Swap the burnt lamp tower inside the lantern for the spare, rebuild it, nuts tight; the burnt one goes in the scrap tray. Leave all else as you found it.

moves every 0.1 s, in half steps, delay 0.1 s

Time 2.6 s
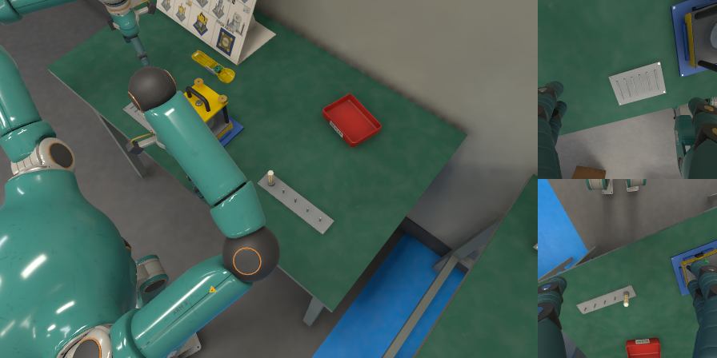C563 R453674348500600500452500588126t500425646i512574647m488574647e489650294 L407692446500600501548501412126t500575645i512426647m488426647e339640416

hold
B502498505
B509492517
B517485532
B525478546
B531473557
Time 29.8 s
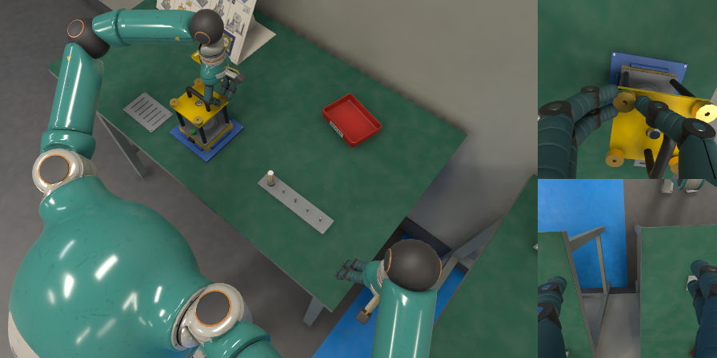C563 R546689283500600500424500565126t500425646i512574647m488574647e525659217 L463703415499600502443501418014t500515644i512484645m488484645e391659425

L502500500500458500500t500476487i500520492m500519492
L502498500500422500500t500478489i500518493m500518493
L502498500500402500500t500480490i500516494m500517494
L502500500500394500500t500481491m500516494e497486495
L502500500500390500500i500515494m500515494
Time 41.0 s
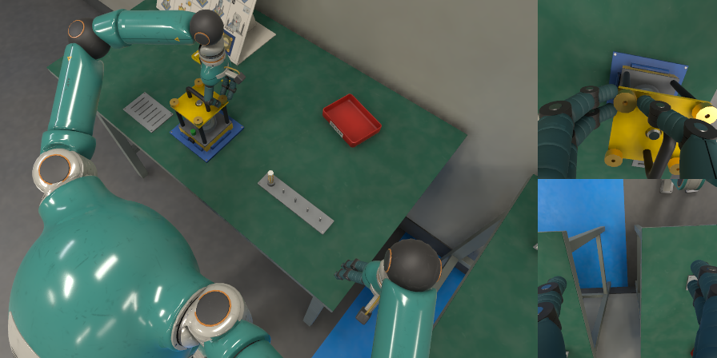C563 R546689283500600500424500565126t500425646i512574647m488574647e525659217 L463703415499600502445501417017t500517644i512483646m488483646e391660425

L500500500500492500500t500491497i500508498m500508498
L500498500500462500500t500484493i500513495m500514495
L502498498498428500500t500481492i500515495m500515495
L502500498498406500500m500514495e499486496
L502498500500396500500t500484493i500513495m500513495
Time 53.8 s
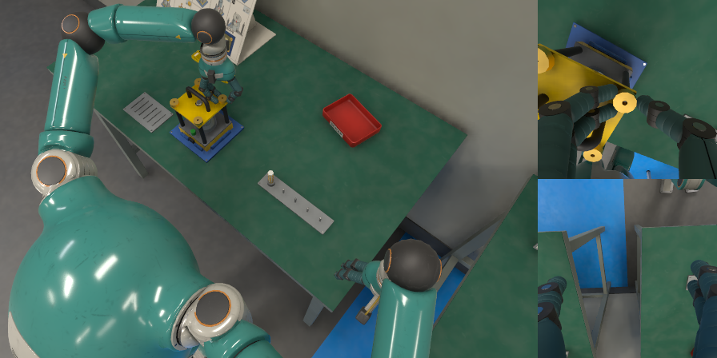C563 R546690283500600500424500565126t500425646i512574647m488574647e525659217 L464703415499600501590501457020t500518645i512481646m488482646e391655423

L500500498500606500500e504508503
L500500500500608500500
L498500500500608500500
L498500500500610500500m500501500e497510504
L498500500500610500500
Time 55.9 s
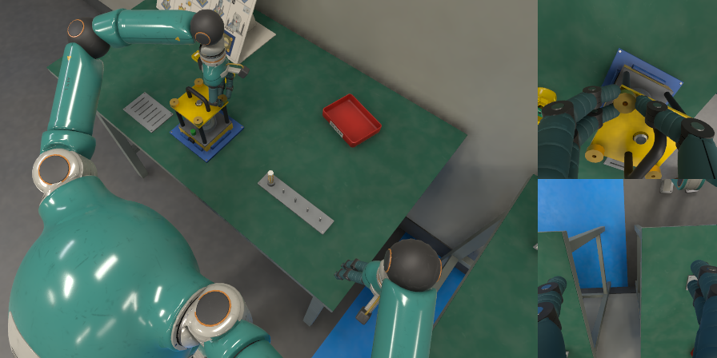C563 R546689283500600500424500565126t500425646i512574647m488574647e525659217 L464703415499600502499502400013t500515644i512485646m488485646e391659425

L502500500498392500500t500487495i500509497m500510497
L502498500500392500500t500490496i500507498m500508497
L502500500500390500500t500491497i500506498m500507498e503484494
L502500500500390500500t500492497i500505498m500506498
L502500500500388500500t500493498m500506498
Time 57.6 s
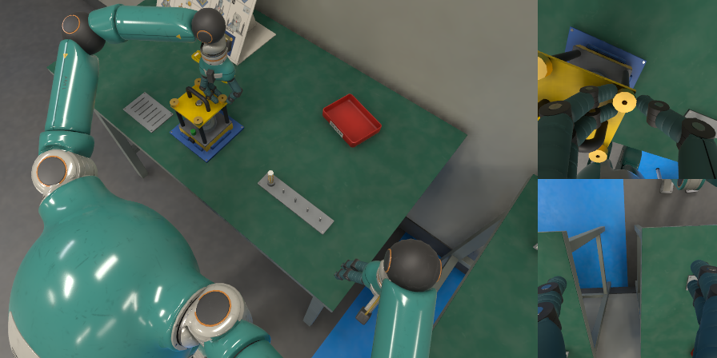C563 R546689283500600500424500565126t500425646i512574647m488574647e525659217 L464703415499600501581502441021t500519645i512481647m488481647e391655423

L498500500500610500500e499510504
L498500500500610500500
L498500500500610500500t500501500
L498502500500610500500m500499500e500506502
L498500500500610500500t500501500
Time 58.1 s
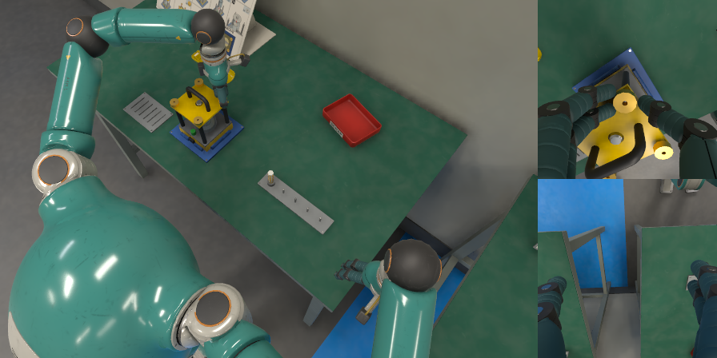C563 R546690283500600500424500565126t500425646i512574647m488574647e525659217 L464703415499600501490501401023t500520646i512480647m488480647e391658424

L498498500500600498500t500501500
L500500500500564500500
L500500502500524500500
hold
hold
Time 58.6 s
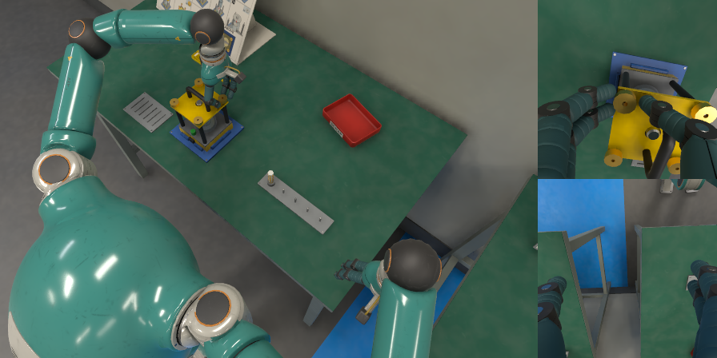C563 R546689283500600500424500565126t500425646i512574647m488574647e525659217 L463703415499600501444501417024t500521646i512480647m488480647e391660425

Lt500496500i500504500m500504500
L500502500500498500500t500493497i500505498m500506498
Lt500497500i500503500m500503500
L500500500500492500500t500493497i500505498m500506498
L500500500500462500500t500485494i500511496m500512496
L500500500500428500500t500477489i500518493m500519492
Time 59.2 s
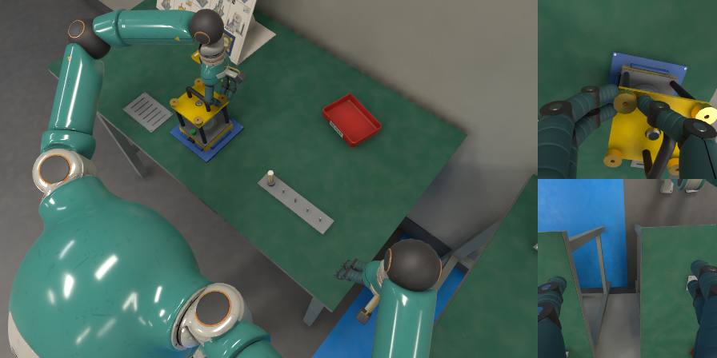C563 R546689283500600500424500565126t500425646i512574647m488574647e525659217 L464703415499600501455501411016t500517644i512484646m488483646e391660425

L500500500500406500500t500479490i500515494m500518493e499486496
L502498500500396500500t500481492m500516494
L502498500500390500500t500483492i500513495m500514494
L502498500500390500500t500484493i500512496m500513495
L502498500498390500500t500485493i500511496m500512495e501484494
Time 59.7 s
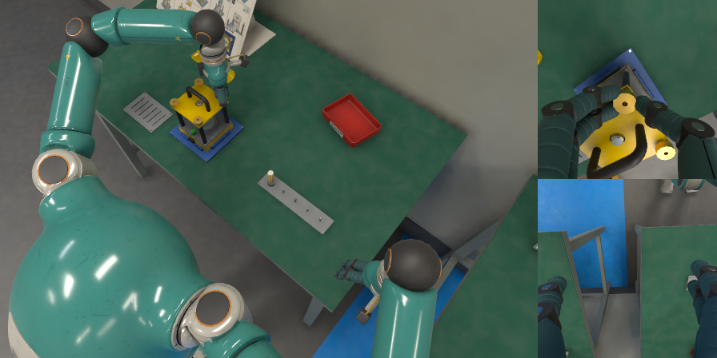C563 R546689283500600500424500565126t500425646i512574647m488574647e525658217 L464703415499600502548502413013t500515644i512485645m488485646e391657424

L502498500498392500500t500485494m500512496
L500498500500392500500t500486494i500511496
L500500500500398500500t500487495m500511496
L500500500500436500500i500510497
L500498500500476500500t500488495i500509497m500510496
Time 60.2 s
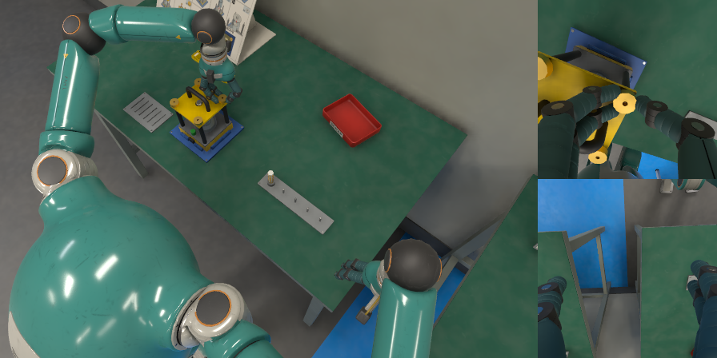C563 R546689283500600500424500565126t500425646i512574647m488574647e525659217 L464703416499600501598501480014t500516644i512485645m488484646e390654423

Le501490496
L500500500t500489496i500508498m500509497
hold
Lt500492497i500506498m500506498
Lt500497499i500502499m500502499
L500500500500506500500t500501500i500499500m500499500
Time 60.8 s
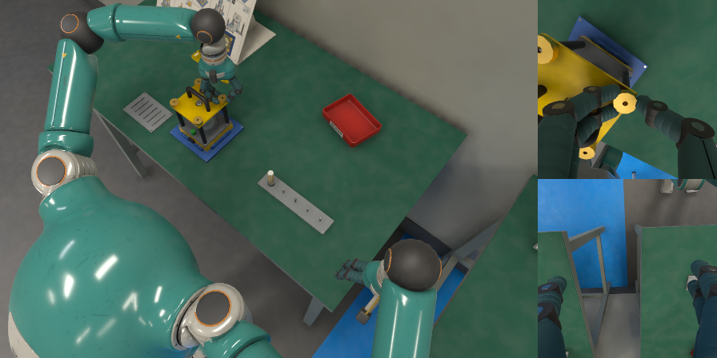C563 R546689283500600500424500565126t500425646i512574647m488574647e525659217 L464703416499600501599501484015t500516645i512485646m488484646e390653423

L500500498500538500500t500502500i500498500m500498500
L500500498500572500500t500502500i500498500m500498500
L498500498500594500500
L498500500500604500500
L498500500500610500500i500500499e502506502
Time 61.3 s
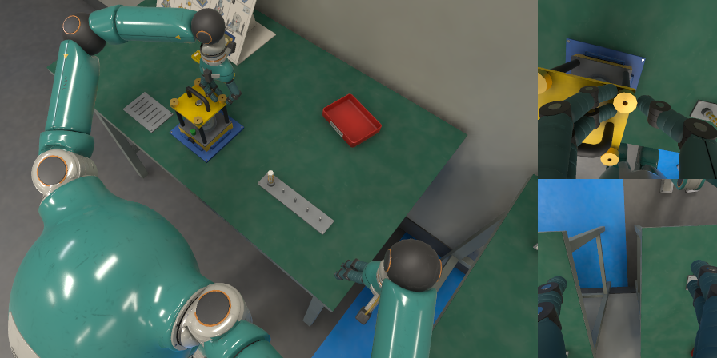C563 R546689283500600500424500565126t500425646i512574647m488574647e525659217 L464703415499600501574501433020t500519645i512481646m488481646e391656424

L498502500500610500500
L498500498500610500500t500501500i500499500m500499500
L498500500502610500500
L498500500500610500500e500506502
L498500502500602500500
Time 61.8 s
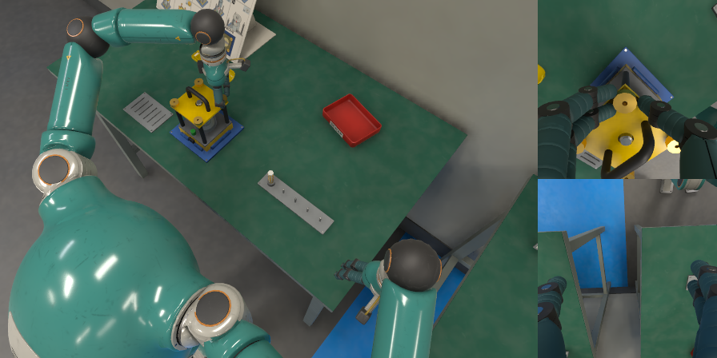C563 R546690283500600500424500565126t500425646i512574647m488574647e525659217 L463703415499600501470501405022t500520645i512481646m488480646e391659425

L500500502500564500500t500501500i500499500
L500502500500522500500
hold
Lm500499500
Lt500497500i500503500m500504500
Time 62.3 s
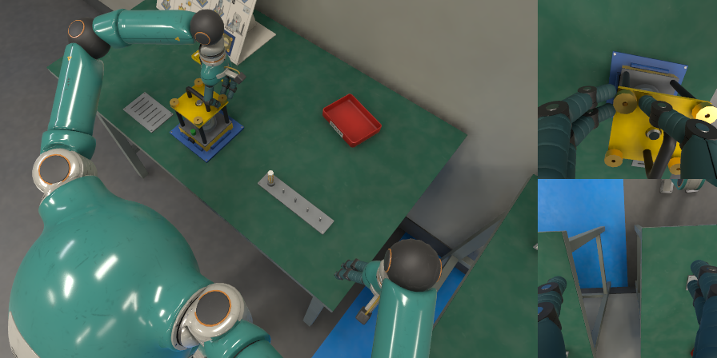C563 R546689283500600500424500565126t500425646i512574647m488574647e525659217 L463703415499600502445501417023t500521645i512480646m488480646e391659425

L500498500
Li500504500
Lt500494498i500504499m500505498
L500500500500494500500t500485494i500512496m500512496
L500500500500462500500t500478489i500517493m500517492
L502498498500430500500t500481491i500515494m500515494
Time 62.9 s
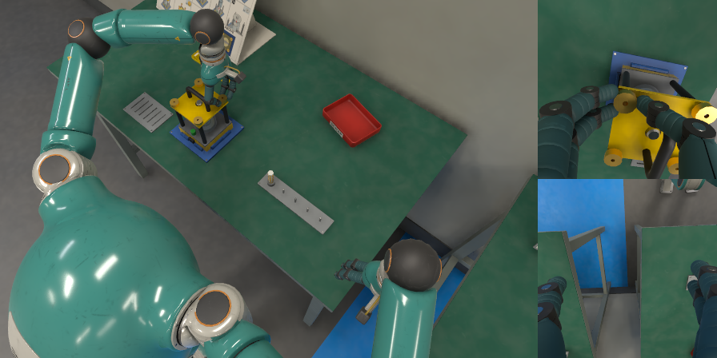C563 R546689283500600500424500565126t500425646i512574647m488574647e525659217 L463703415499600502449501414015t500516644i512484646m488485646e391659425

L502498500500416500500
L502498500500412500500t500483493i500514495
L502498500500410500500i500513495m500513495e497486495
L502498500500410500500t500484493
L502498500500410500500i500512496m500512496
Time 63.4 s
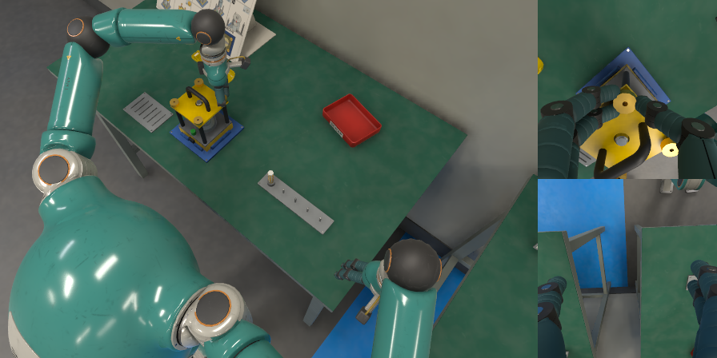C563 R546689283500600500424500565126t500425646i512574647m488574647e525659217 L464703415499600501527502404013t500516644i512484646m488485646e391657424

L502498500500410500500t500485494
L502498500500412500500t500486494i500511496m500511496e499488496
L502498500500418500500t500487495
L500498500500448500500t500488495i500510496m500510496
Lt500489496i500509497m500509497
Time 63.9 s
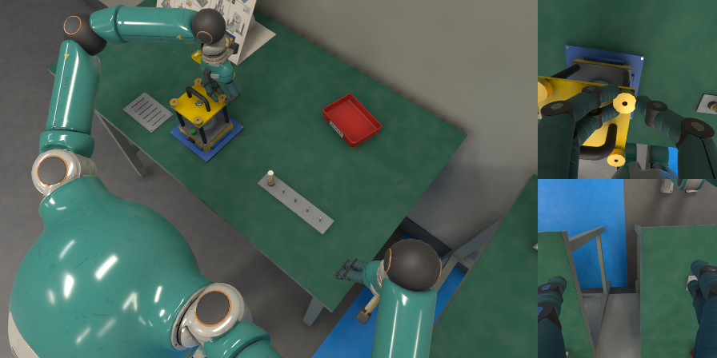C563 R546689283500600500424500565126t500425646i512574647m488574647e525659217 L464703416499600501587502451014t500516644i512484646m488485646e391655423

Lt500490496
Li500508497m500508497
Lt500491496
Li500507498m500507498
Lt500491497
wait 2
Lt500496499i500504499m500504499
L500498500500506500500t500500499i500501500m500500499
L500498498500538500500t500501500i500499500m500498500
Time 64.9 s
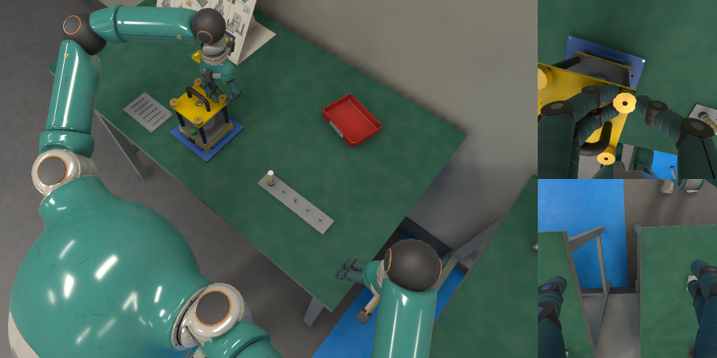C563 R546689283500600500424500565126t500425646i512574647m488574647e525659217 L464703416499600501588502453015t500516645i512483646m488484647e391655423

L500500498500570500500t500503500i500497500m500497500e500504502
L498500500500584500500
L498500500500588500500t500502500
L498502500500590500500
L498500500500590500500t500501500m500499500e500506502
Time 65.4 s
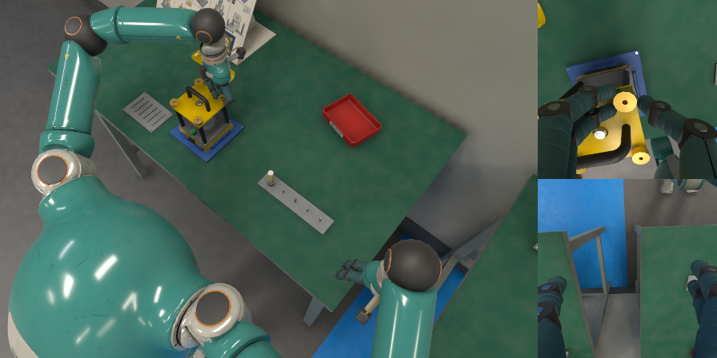C563 R546690283500600500424500565126t500425646i512574647m488574647e525658216 L464702415499600501539502408021t500519645i512480647m488481647e391657424

L498500500500588500500m500498500
L498500500500588500500t500502500
L498500500500590500500
L500500502500584500500e498506502
L500500502500552500500
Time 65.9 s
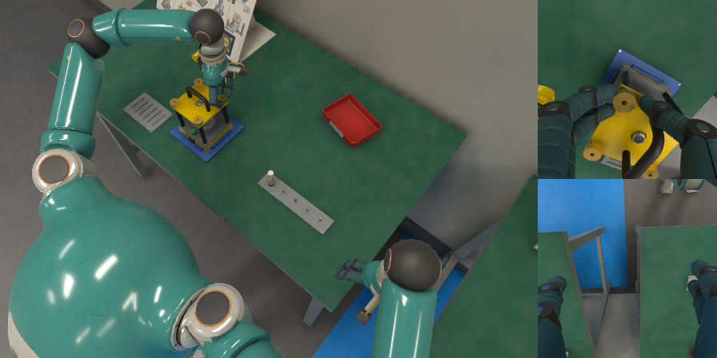C563 R546690283500600500424500565126t500425646i512574647m488574647e525658217 L464703415499600501451501413024t500521645i512480647m488480647e391659425

hold
L500500500500502500500
hold
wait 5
Lt500496500i500505500m500505500
L500502500
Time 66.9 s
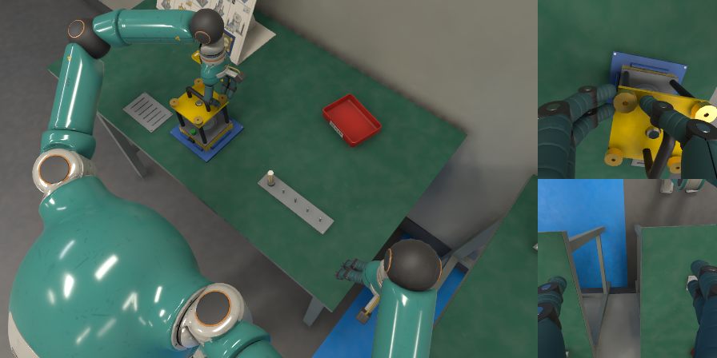C563 R546689283500600500424500565126t500425646i512574647m488574647e525659217 L463703415499600501445501417024t500521645i512480647m488479647e391659425

Li500505500m500505500
L500500500500492500500t500496501i500501500m500505500
L500500500500462500500t500496501m500500499
L500500498500430500500t500496498i500505498m500504498
L502500500500408500500t500491496i500510497m500508497
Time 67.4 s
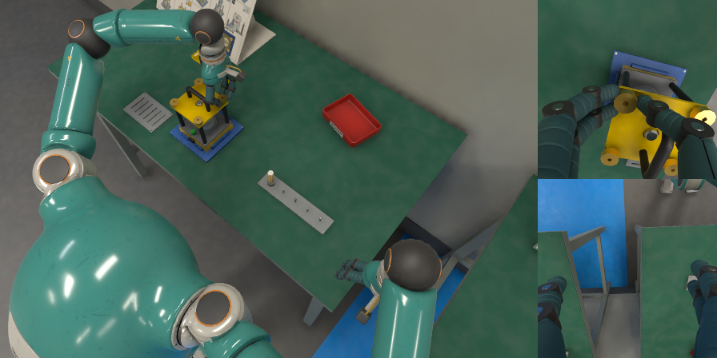C563 R546689283500600500424500565126t500425646i512574647m488574647e525659217 L464703415499600501462501408016t500517646i512483647m488483647e391659425

L502500500500398500500t500487493i500513495m500513495e499486496
L502498500500396500500m500512496
L502498500500394500500t500486494i500512496m500512496
L502498500500394500500
L502496500500400500500e499484494
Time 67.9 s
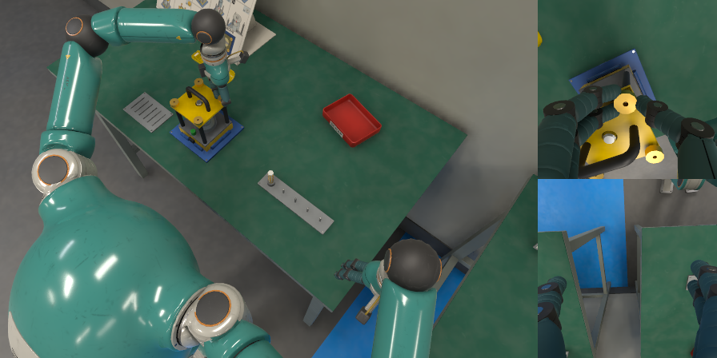C563 R546689283500600500424500565126t500425646i512574647m488574647e525658217 L464703416499600501554502416013t500516645i512485646m488485646e391656424

L502496500500438500500m500511496
L500498500500478500500
Lt500488495i500510496m500509497
Lt500491497i500508497m500507498
hold
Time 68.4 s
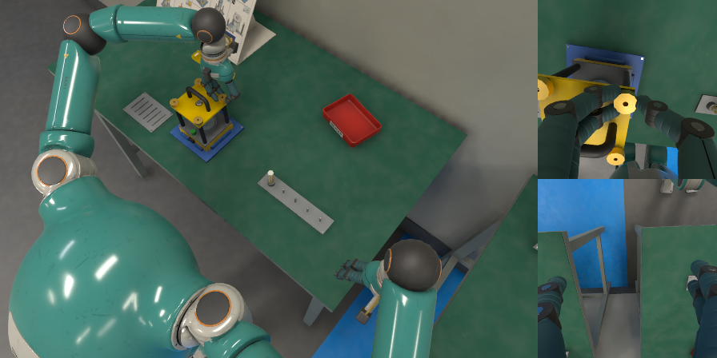C563 R546689283500600500424500565126t500425646i512574647m488574647e525659217 L464702416499600501582502442014t500516645i512485647m488485646e391655423

L500498500
L500494500t500490496
L500492498
L500492498
L500492500
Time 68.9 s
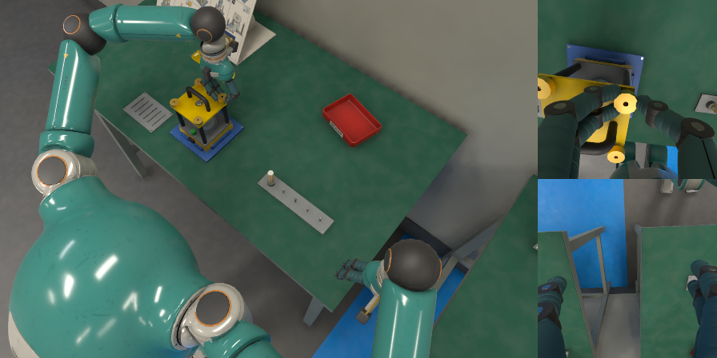C563 R546689283500600500424500565126t500425646i512574647m488574647e525659217 L464701415499600501581502442014t500516645i512485647m488485647e391654423

L500492500
hold
hold
hold
Le498494498
Le495478491
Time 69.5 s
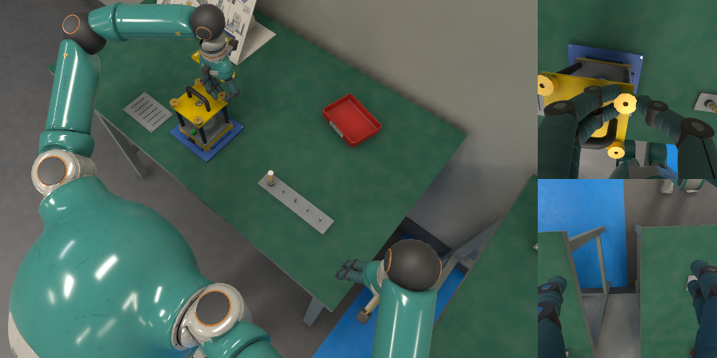C563 R546689283500600500424500565126t500425646i512574647m488574647e525659217 L464700415499600501581502442014t500516645i512485647m488485647e391653423

Le494468487
Le494466485
L502500500e496464483
Le496466483
hold
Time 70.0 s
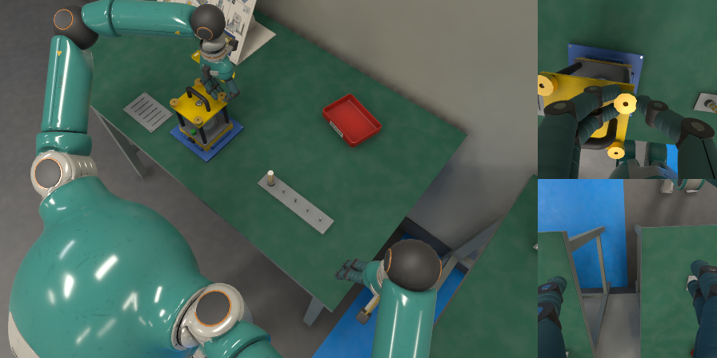C563 R546689283500600500424500565126t500425646i512574647m488574647e525658217 L464700416499600501581502442014t500516645i512485647m488485647e390644419

hold
L500498500
L500486500
L502472500
L510470499
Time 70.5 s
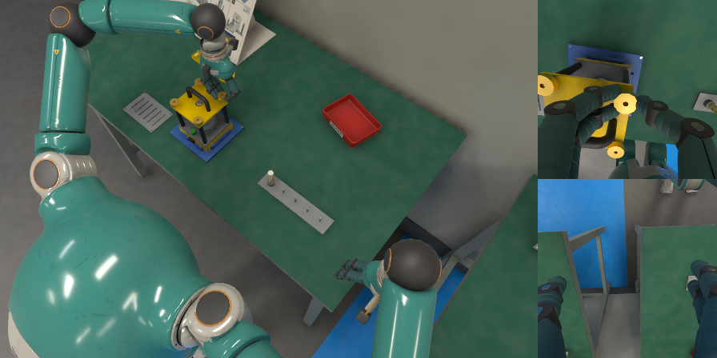C563 R546689283500600500424500565126t500425646i512574647m488574647e525659217 L464697416499600501581502442014t500516645i512485647m488485647e390643418

L518480501500502500500
L524496502500512500500e521494493
L530512500500524500500
L540530500500530500500
L552546502500532500500
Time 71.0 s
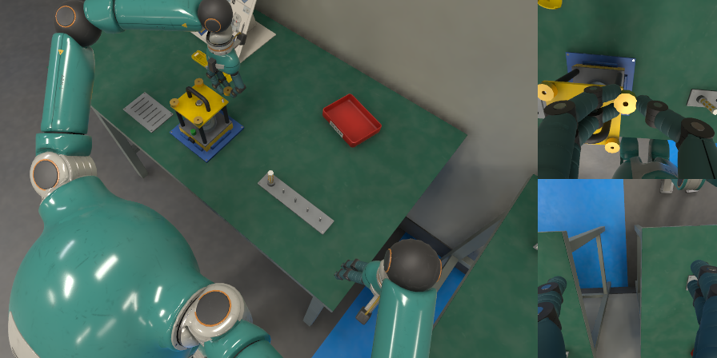C563 R546689283500600500424500565126t500425646i512574647m488574647e525659217 L471697416498600501574502432014t500516645i512485647m488485647e398643417

L556554502500534498500
L559554501500534498500
L559554501500534498500t500489496m500508497
L557552500500534500500
L550548501500534500500t500489495i500509497m500509497
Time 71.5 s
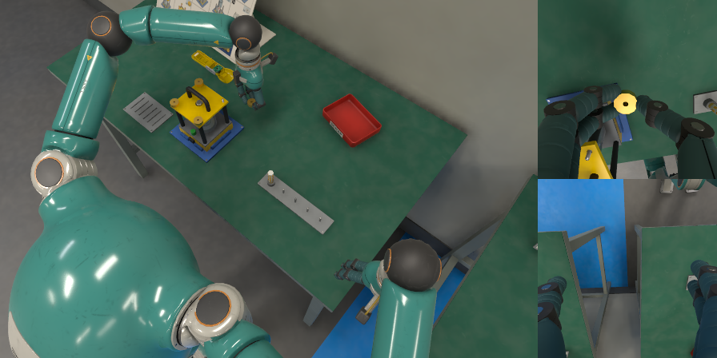C563 R546689283500600500424500565126t500425646i512574647m488574647e525659217 L486711416499600501548502412014t500516645i512485647m488485647e414652416

L542544502500532498500
L532544501502524498500t500490496i500508497m500508497e527522494
L526550500502516498500e529522494
L522560501e523526497
L516568500500502500500
